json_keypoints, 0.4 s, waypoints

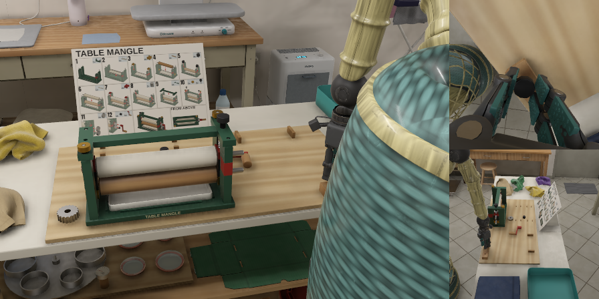R 353 -553 77, 0 0 -100, -8 -100 0, 28. Base. Camera 65 462 706, 46 -74 -49, -84 -54 2
{"arm": {"points": [353.1, -553.5, 197.1, 355.0, -529.4, 77.1, 351.2, -577.4, 77.1]}, "base": [0.0, 0.0, 0.000]}

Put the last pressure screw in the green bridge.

{"arm": {"points": [358.7, -549.4, 240.3, 358.6, -530.7, 120.3, 358.8, -567.7, 120.2]}}
